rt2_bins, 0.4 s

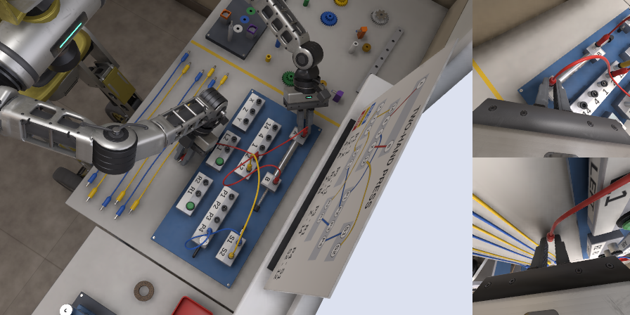R 402 -29 17, -11 -54 -83, 98 -19 -1, 15. L 652 205 68, 41 -50 -77, -78 -63 0, 11. Base. Camera 649 -335 1163, -10 32 -94, 86 50 8

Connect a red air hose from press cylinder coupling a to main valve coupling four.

0 128 130 127 80 137 127 222 128 128 128 128 128 128 255 128 128 128
